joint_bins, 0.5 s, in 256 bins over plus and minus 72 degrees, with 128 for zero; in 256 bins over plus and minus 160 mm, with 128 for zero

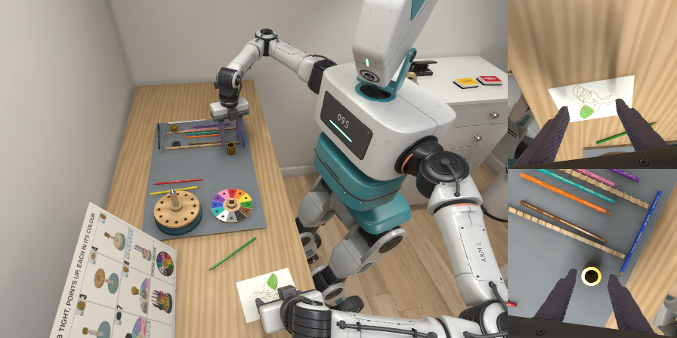R joints 99 80 -100 125 -89 89 -44, 349 -344 913, 0 0 -100, -100 1 0, 52. L joints 68 65 -71 95 109 -79 109, 448 256 892, -6 -50 -87, 99 -12 0, 76. Torso joints 344. Base. Camera 622 487 1640, -29 -64 -71, -92 39 2

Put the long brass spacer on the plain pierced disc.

124 127 126 128 124 124 128 103 128 128 128 128 128 128 128 152 128 128 128 128
